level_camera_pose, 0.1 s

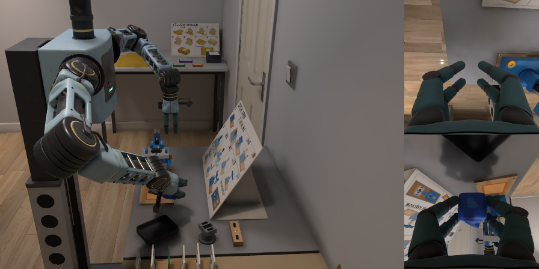R -88 664 985, 14 71 69, -98 0 20, 43, tips 19 -28 131, 19 31 131, -19 31 131, -19 -28 131. L -117 641 1398, 0 100 0, 9 0 -100, 21, tips 19 19 131, 19 -19 131, -19 -19 131, -19 19 131. Base. Camera 1572, 1 43 90, 100 -2 0
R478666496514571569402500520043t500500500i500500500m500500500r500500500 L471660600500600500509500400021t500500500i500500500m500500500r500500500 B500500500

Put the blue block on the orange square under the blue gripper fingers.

R467675506498571571400499498028t500515496i500476493m500476493r500522493
